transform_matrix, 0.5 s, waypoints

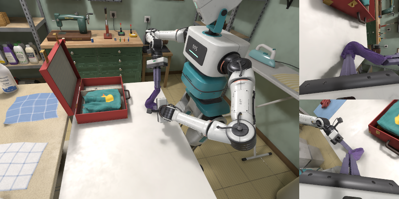R 334 -8 146, 10 63 -77, 58 -67 -47, 4. L 350 43 25, -2 -82 -58, -2 -58 82, 0. Base. Camera 618 729 681, -24 -74 -63, -96 26 7
right matrix: 0.811 0.576 0.103 0.334 0.396 -0.670 0.628 -0.008 0.430 -0.468 -0.772 0.146; gripper: 0.004
left matrix: 1.000 -0.016 -0.019 0.350 -0.025 -0.578 -0.816 0.043 0.001 0.816 -0.578 0.025; gripper: 0.000
base: 0.000 0.000 0.000

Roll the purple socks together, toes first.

right matrix: 0.786 0.615 0.065 0.329 0.459 -0.651 0.605 0.006 0.415 -0.445 -0.794 0.144; gripper: 0.000
left matrix: 1.000 -0.015 -0.020 0.350 -0.025 -0.578 -0.816 0.043 0.001 0.816 -0.578 0.025; gripper: 0.001
